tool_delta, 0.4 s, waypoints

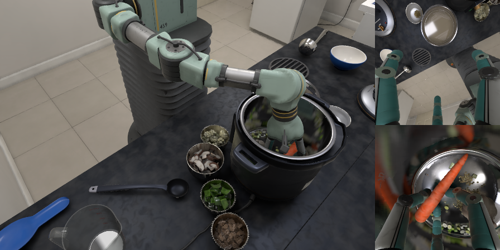R 276 603 407, 22 96 -18, -67 29 69, 35, tips 0 -23 150, 23 12 146, -24 12 147. L 339 238 783, 0 100 0, -75 0 -66, 142, tips 0 82 147, 71 -41 147, -71 -41 147. Camera 708, -1 75 66, 100 2 0

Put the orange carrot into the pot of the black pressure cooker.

R500501499500500500485t500518493i493487496m507488495 L500500500500500500500
